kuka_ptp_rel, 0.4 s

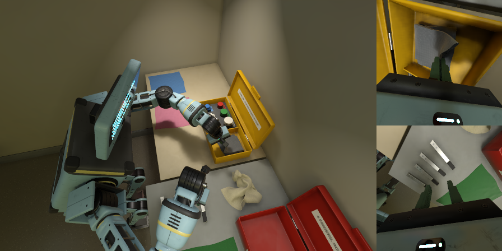R joints 152 62 -86 111 113 -111 -1, 436 -318 1003, 0 1 -100, 82 -57 -1, 40. L joints 131 2 -94 61 75 -78 -27, 690 -12 853, 42 1 -91, -91 -2 -42, 2. Torso joints 271. Base. Camera 389 -546 1793, 11 59 -80, 97 -22 -3

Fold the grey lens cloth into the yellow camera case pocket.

R: PTP_REL {A1 0.16, A2 -0.03, A3 0.09, A4 -0.06, A5 0.11, A6 -0.14, A7 0.04}
L: PTP_REL {A1 -0.31, A2 -0.33, A3 -1.03, A4 -0.79, A5 2.66, A6 -0.08, A7 -0.68}
L: GRIP(0.2)
SET_torso({t1 -1.1})
